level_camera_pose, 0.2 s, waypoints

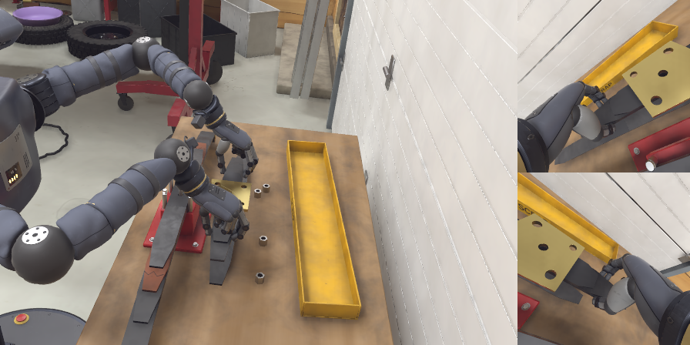R -18 739 915, 1 100 3, 100 -1 -8, 43, tips 15 17 124, 23 75 125, 7 74 126, -10 43 56, -22 42 51. L -1 739 1174, 0 100 -4, -100 1 8, 43, tips 16 -17 124, 24 -76 125, 7 -75 125, -10 -43 56, -22 -41 51. Base. Camera 892, 5 53 85, 100 -8 0
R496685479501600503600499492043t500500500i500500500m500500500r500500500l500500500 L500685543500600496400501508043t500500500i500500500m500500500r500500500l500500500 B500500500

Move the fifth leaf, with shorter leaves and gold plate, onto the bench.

R504688474502600503600498493028t504548480i498474493m499477491r500499500 L508688538501600496400502508028t504453480i497525493m499523491r500501500
